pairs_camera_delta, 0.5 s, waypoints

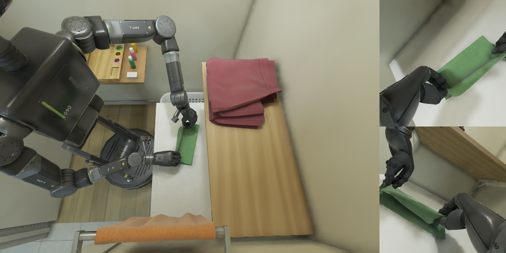R -64 157 951, 62 16 77, 79 -19 -59, 0, tips 16 39 126, 23 51 126, 4 49 126, -13 47 122, -28 49 109. L -26 -11 1015, -34 36 87, -90 -38 -20, 0, tips 15 -44 123, 26 -58 126, 5 -46 121, -10 -43 56, -22 -42 51. Base. Camera 987, 3 -39 -92

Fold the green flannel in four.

R: position x=-8 y=-2 z=+1 thumb thumb_x=+2 thumb_y=+33 thumb_z=-16 index index_x=-5 index_y=-19 index_z=-8 middle middle_x=+1 middle_y=-10 middle_z=-6 ring ring_x=+0 ring_y=+0 ring_z=+0 little little_x=+0 little_y=+0 little_z=+0 | L: position x=-8 y=-2 z=+0 rotation rx=+0.0 ry=+0.0 rz=+0.1 thumb thumb_x=+3 thumb_y=-19 thumb_z=-10 index index_x=-4 index_y=+15 index_z=-6 middle middle_x=+0 middle_y=+2 middle_z=-1 ring ring_x=+0 ring_y=+0 ring_z=+0 little little_x=+0 little_y=+0 little_z=+0 | base forward=+7 left=+1 turn_left=+0.0
